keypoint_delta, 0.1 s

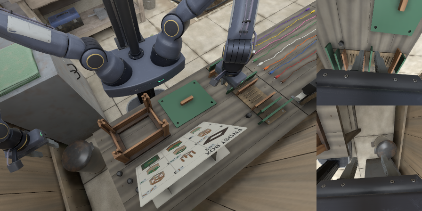R -494 576 122, 0 100 0, -84 0 -54, 56. L 252 572 389, 18 98 12, -54 -1 84, 23. Base. Camera 777, -8 88 46, 100 9 0

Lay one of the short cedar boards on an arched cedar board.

R500500500500500500500500500 L548514527499501499499501499 B500500500
